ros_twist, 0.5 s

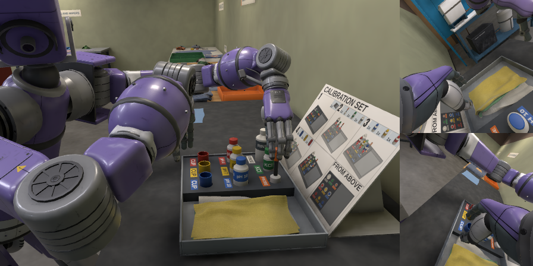R 355 103 178, 0 1 -100, -28 96 1, 51, tips 15 34 124, 21 99 125, 4 100 125, -13 100 122. L 564 204 178, 0 0 -100, -27 96 0, 50, tips 15 -34 124, 21 -99 125, 4 -100 125, -12 -100 122. Base. Camera 614 -503 480, -29 89 -36, 95 30 -3

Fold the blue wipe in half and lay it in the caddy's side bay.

right_twist: {linear: {x: 0.000, y: 0.000, z: 0.000}, angular: {x: 0.00, y: 0.00, z: 0.00}}
right_gripper: {position: 0.051}
right_thumb: {thumb_x: 0.000, thumb_y: 0.000, thumb_z: 0.000}
right_index: {index_x: 0.000, index_y: 0.000, index_z: 0.000}
right_middle: {middle_x: 0.000, middle_y: 0.000, middle_z: 0.000}
right_ring: {ring_x: 0.000, ring_y: 0.000, ring_z: 0.000}
left_twist: {linear: {x: 0.000, y: 0.000, z: 0.000}, angular: {x: 0.00, y: 0.00, z: 0.00}}
left_gripper: {position: 0.050}
left_thumb: {thumb_x: 0.000, thumb_y: 0.000, thumb_z: 0.000}
left_index: {index_x: 0.000, index_y: 0.000, index_z: 0.000}
left_middle: {middle_x: 0.000, middle_y: 0.000, middle_z: 0.000}
left_ring: {ring_x: 0.000, ring_y: 0.000, ring_z: 0.000}
cmd_vel: {linear: {x: -0.051, y: 0.094}, angular: {z: 0.002}}
